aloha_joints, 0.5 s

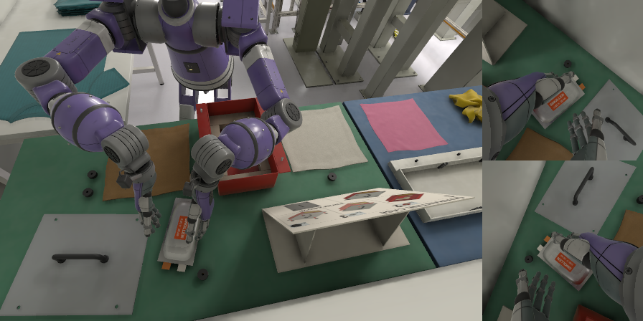R joints 118 18 -92 81 79 -70 152, 613 57 134, 20 75 -63, 24 -66 -71, 28, tips 68 88 86, 32 128 110, 6 134 120, -21 129 112. L joints 90 29 -47 88 62 -90 125, 616 67 140, 13 -81 -57, -31 -58 75, 30, tips 69 -88 87, 32 -128 110, 6 -137 117, -21 -129 112. Torso joints 398. Base. Camera 807 234 731, -54 -2 -84, -8 100 2
[1.565, 0.515, -0.817, 1.535, 1.090, -1.562, 2.187, 0.31, 0.069, -0.088, 0.087, 0.032, -0.128, 0.110, 0.006, -0.137, 0.117, -0.021, -0.129, 0.112, 2.066, 0.320, -1.602, 1.416, 1.377, -1.214, 2.660, 0.29, 0.068, 0.088, 0.086, 0.032, 0.128, 0.110, 0.006, 0.134, 0.120, -0.021, 0.129, 0.112, 0.398, 0.000, 0.000, 0.000]

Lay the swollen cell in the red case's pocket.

[1.486, 0.509, -0.843, 1.516, 1.037, -1.482, 2.173, 0.31, 0.069, -0.088, 0.087, 0.031, -0.128, 0.110, 0.006, -0.137, 0.117, -0.021, -0.129, 0.112, 1.998, 0.308, -1.655, 1.393, 1.320, -1.122, 2.673, 0.30, 0.068, 0.088, 0.086, 0.032, 0.128, 0.110, 0.006, 0.138, 0.117, -0.021, 0.130, 0.111, 0.398, 0.000, 0.000, 0.000]
